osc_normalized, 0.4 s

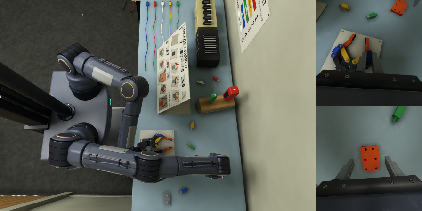R 680 -277 851, 0 0 -100, 29 96 0, 76. L 427 -200 851, 69 11 -71, 16 -99 1, 12. Base. Camera 431 -277 1917, 0 30 -96, 100 -3 -1

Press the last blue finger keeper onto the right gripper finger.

[0.002, 0.011, -0.206, 0.001, 0.001, 0.013, -0.27, 0.005, 0.002, -0.030, 0.000, 0.000, 0.000, 0.99, 0.000, 0.000, 0.000]
